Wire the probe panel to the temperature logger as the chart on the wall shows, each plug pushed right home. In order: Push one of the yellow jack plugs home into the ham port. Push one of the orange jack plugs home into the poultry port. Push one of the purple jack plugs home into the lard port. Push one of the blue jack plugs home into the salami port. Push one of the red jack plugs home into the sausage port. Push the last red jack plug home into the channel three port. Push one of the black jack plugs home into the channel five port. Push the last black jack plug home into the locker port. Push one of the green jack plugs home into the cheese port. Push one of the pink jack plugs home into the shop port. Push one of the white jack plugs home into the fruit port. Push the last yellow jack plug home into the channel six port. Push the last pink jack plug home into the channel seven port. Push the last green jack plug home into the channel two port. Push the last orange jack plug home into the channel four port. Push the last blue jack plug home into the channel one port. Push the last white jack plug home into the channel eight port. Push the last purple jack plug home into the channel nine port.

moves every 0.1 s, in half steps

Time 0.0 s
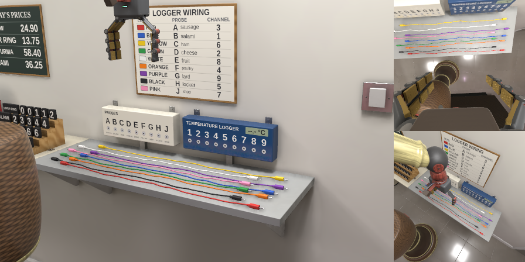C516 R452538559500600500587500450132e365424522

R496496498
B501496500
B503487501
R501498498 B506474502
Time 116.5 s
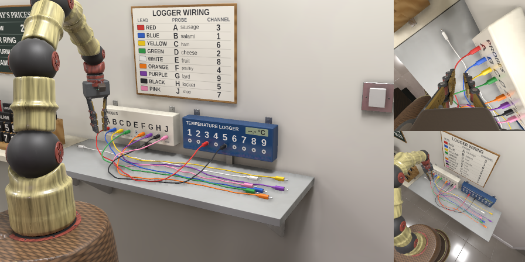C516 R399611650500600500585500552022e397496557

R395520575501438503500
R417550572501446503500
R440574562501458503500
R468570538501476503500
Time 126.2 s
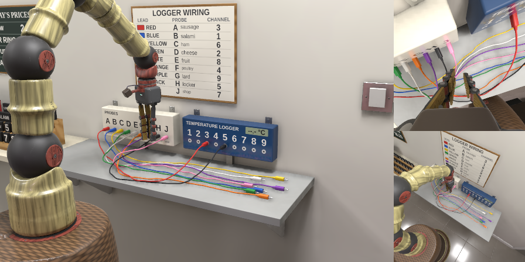C516 R454611616500600502563502422022e415488535

R592496410498538499500
R591496407498538499500
R593498408498536499500
R593498408496536498500
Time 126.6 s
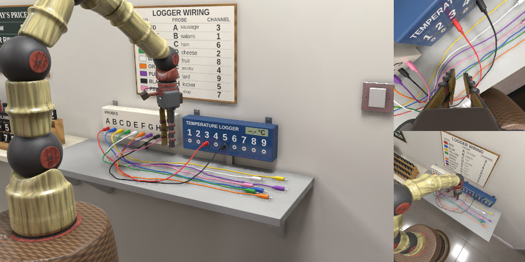C516 R471611600500600502543502410022e419486526

R595496409496536498500
R594496411498536499500
R592498410498538499500
R592498410496538498500
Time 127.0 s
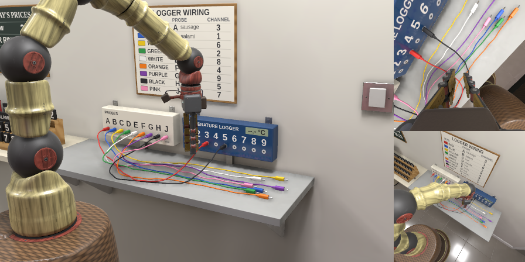C516 R493611579500600502514502401022e425486521

R592498410496536498500
R592498410498536499500
R592496410498536499500
R592496410496536498500
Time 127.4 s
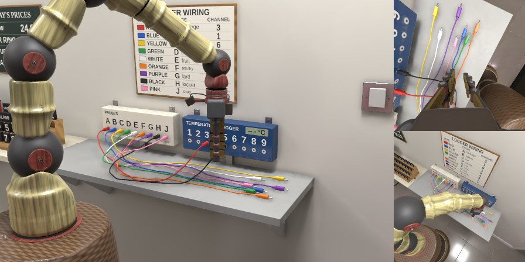C516 R510611562499600501491501400022e433487516

R594498415496536498500
R599508427498536499500
R604522440499536497500
R592550459497530496500
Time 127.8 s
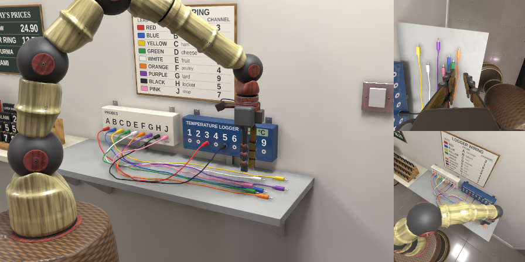C516 R533614546499600501462501407022e446492514

R573572474496522498500
R544568488498514499500
R521548495
R504520500500502496500
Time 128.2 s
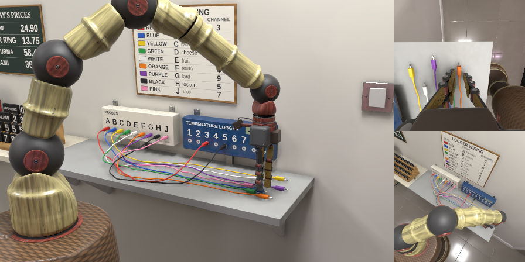C516 R542628543499600500454500411022e459500516

hold
R497496501
hold
hold
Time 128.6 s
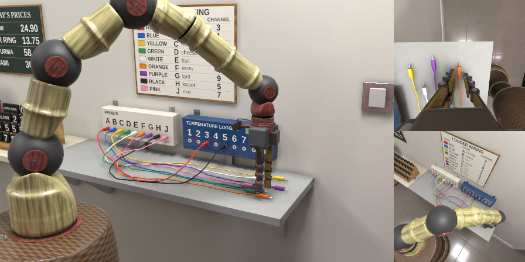C516 R542628543500600500454500411022e459501516

hold
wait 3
R496496500
R495496502
hold
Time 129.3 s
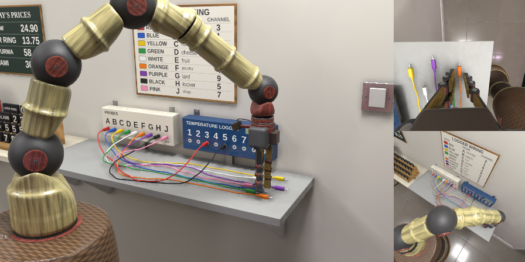C516 R542628544500600500454500411022e459501516

hold
hold
R504494511503500499500
R512494529504500497500
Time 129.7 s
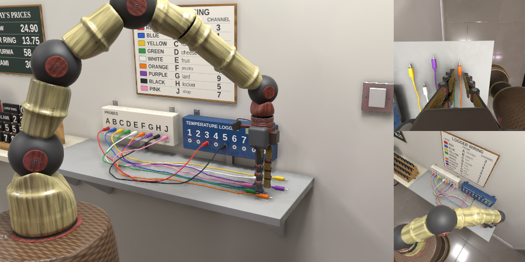C516 R542628544500600500454500411022e459501516

R526492555507502495500
R538494580510502494500
R547494598515502492500
R547496602515502492500
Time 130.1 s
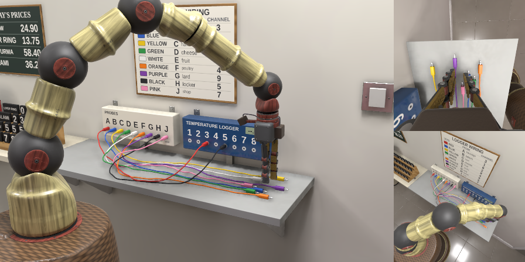C516 R550627560504600507453508412022e463505522

R541496588513502493500
R533496568513502493500
R518494540
R507494517
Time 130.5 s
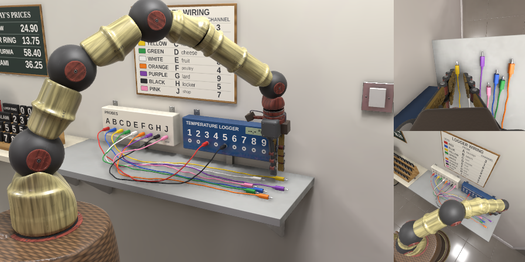C516 R557627575507599514453516413022e467509527

Re509498504
hold
hold
hold
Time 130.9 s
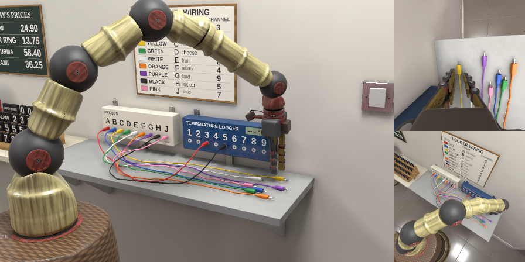C516 R558627576508599515453517414022e467509527

hold
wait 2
R499508502
R500518504497498501500
R500528504
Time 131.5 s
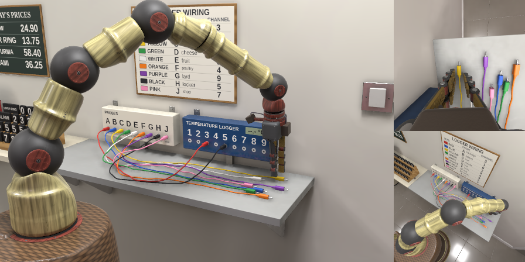C516 R558629576508599514453516413022e468510528

R499528502498500499500
R496522498
R496510498
hold
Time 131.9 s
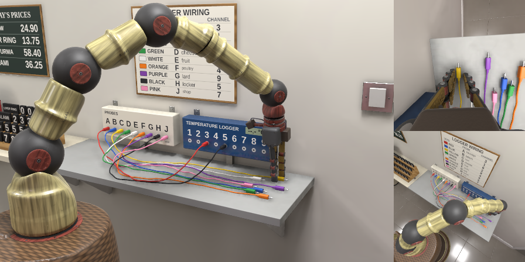C516 R558634576508599514453516413022e470513529

hold
R497502501500500500478
hold
hold
